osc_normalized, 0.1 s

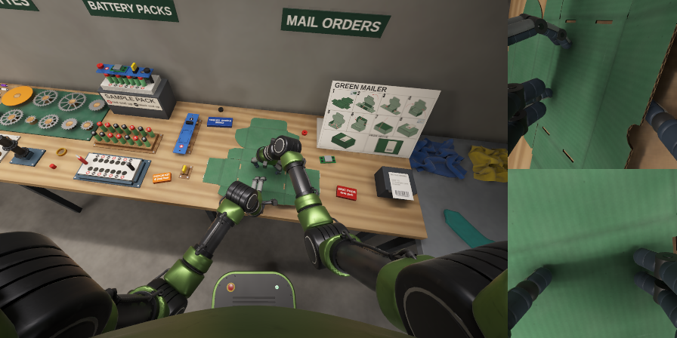R 594 -59 20, 13 -6 -99, -26 -97 2, 75, tips 0 -46 146, 12 45 147, -12 46 147. L 464 -33 52, 68 -29 -67, -71 -7 -70, 86, tips 0 53 145, 12 -50 147, -12 -50 147. Base. Head 0 60. Camera 94 0 878, 50 0 -87, 0 -100 0

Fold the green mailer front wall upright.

[0.000, 0.000, 0.000, 0.000, 0.000, 0.000, -0.25, 0.000, 0.000, 0.000, 0.000, 0.000, 0.000, 0.000, 0.000, 0.000, 0.001, 0.000, 0.005, 0.000, 0.000, 0.000, -0.43, 0.000, 0.000, 0.000, 0.000, 0.000, 0.000, 0.000, 0.000, 0.000, 0.000, 0.000, 0.000, 0.000, 0.000]
